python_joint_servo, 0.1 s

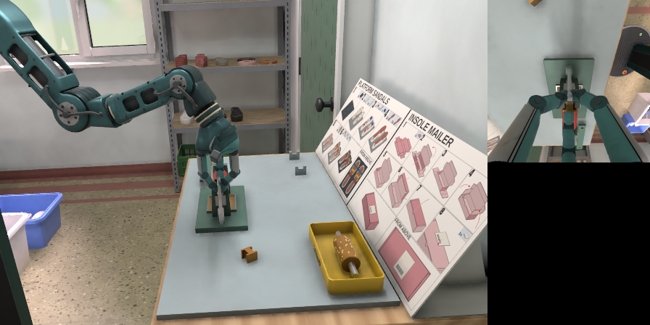R joints 13 31 80 -4 -75 -162, 589 -105 1015, -1 13 -99, -88 47 7, 14, tips 0 -6 153, 6 3 153, -28 16 151. Torso joints 828. Base. Camera 656 -984 1413, -1 93 -37, 100 0 -4
arm.servo_j([0.224, 0.537, 1.401, -0.077, -1.310, -2.830])
arm.gripper.move(0.014)
arm.move_thumb(0.000, -0.006, 0.153)
arm.move_index(0.006, 0.003, 0.153)
arm.move_middle(-0.028, 0.016, 0.151)
torso.move(0.828)
base.move(0.000, 0.000, 0.000)

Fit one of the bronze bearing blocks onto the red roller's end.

arm.servo_j([0.222, 0.536, 1.400, -0.079, -1.309, -2.830])
arm.gripper.move(0.002)
arm.move_thumb(0.000, -0.003, 0.151)
arm.move_index(0.002, 0.001, 0.151)
arm.move_middle(-0.026, 0.015, 0.151)
